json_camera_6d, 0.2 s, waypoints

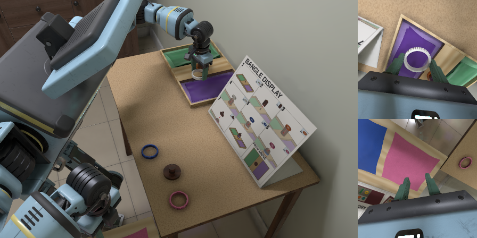R -189 278 821, 0 68 73, 48 -64 60, 40. L 90 -204 1418, -1 68 73, -58 -60 55, 65. Base. Camera 1011, 1 -68 -73
{"right": {"position": [-0.189, 0.278, 0.821], "rotation": [-0.877, -0.355, 0.324, 0.480, -0.644, 0.596], "gripper": 0.040}, "left": {"position": [0.090, -0.204, 1.418], "rotation": [-0.817, 0.417, -0.398, -0.576, -0.604, 0.550], "gripper": 0.065}, "base": [0.000, 0.000, 0.000]}

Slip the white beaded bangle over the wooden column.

{"right": {"position": [-0.188, 0.278, 0.821], "rotation": [-0.877, -0.355, 0.324, 0.480, -0.643, 0.596], "gripper": 0.040}, "left": {"position": [0.111, -0.272, 1.484], "rotation": [-0.812, 0.416, -0.409, -0.584, -0.598, 0.549], "gripper": 0.055}, "base": [0.000, 0.000, -0.001]}
